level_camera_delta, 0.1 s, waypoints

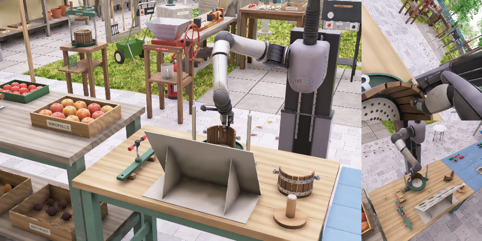R 192 820 1761, 4 100 -8, 39 6 92, 6, tips 13 27 104, 20 46 105, 5 45 105, -9 36 47. Base. Camera 938, -1 40 92, 100 2 0

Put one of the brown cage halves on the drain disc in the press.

R500499500500499500502t500499499i500502500m500502500r500500500 B500500500
